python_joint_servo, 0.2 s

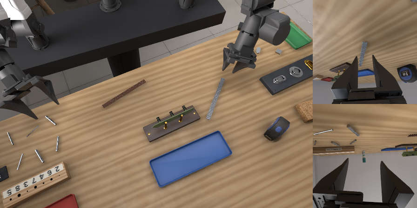R joints -20 -16 163 -21 56 -11, 358 -315 78, 82 30 -49, -25 96 16, 75. L joints -7 15 116 30 68 -34, 420 300 60, 35 -34 -87, 54 84 -11, 34. Camera 738 -88 670, -41 15 -90, 36 93 -1
right.servo_j([-0.352, -0.275, 2.838, -0.365, 0.976, -0.197])
right.gripper.move(0.075)
left.servo_j([-0.118, 0.260, 2.026, 0.516, 1.178, -0.590])
left.gripper.move(0.034)

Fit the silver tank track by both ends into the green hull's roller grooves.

left.servo_j([-0.081, 0.260, 2.072, 0.476, 1.213, -0.733])
